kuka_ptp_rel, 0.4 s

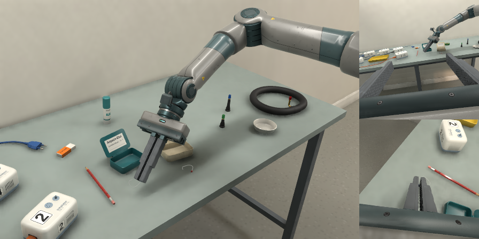R joints -51 91 31 100 -79 23 -19, 606 -581 46, 70 23 -67, 32 -95 0, 5. L joints 47 12 -6 79 101 -92 126, 682 53 232, -6 -100 -7, -100 6 2, 128. Torso joints 632. Camera 1113 45 682, -62 -61 -50, -73 68 6

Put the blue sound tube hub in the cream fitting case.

R: PTP_REL {A1 1.30, A2 -18.86, A3 11.28, A4 10.56, A5 -17.32, A6 15.16, A7 9.20}
R: GRIP(0.2)
L: PTP_REL {A1 0.02, A2 0.02, A3 0.03, A4 -0.30, A5 0.02, A6 -0.05, A7 -0.21}
